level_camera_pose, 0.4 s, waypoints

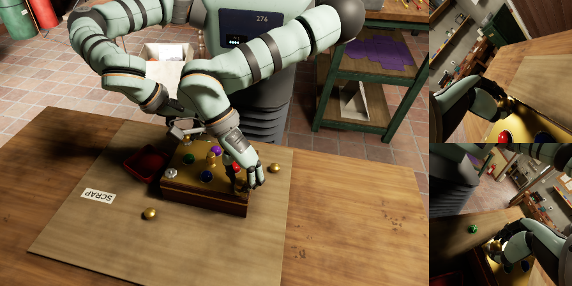R -75 444 476, 0 100 0, 99 0 13, 18, tips 12 24 104, 20 54 105, 6 54 105. L 43 444 340, 0 100 0, -80 0 61, 18, tips 14 -25 104, 20 -54 105, 5 -55 105. Base. Camera 558, -1 70 71, 100 2 0
R481611369500600500599500513018t500500500i500500500m500500500 L511611335500600500420500561018t500500500i500500500m500500500 B500500500

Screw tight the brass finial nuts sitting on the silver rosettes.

R481611369499600500577501436004t501514496i499492498m499491497 L511611335500600500491500600003t500485495i499508498m500507498
